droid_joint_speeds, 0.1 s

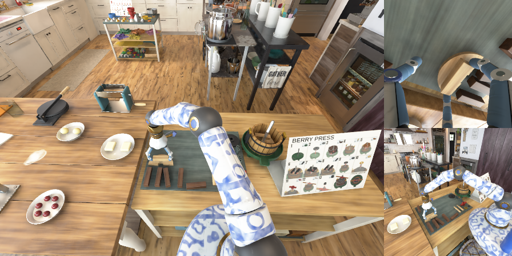R joints -19 63 29 70 -26 58 -132, 510 331 41, -11 -1 -99, -99 -3 11, 100, tips 0 -65 147, 49 26 146, -48 25 146. Torso joints 572. Base. Camera 20 153 795, 68 1 -74, 2 -100 0

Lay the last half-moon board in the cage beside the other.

[0.02, -0.09, 0.03, 0.02, 0.02, 0.06, 0.00, 0.40, 0.000, 0.000, 0.000, 0.000, 0.000, 0.000, 0.000, 0.000, 0.000, 0.001, 0.000, 0.000, 0.00]
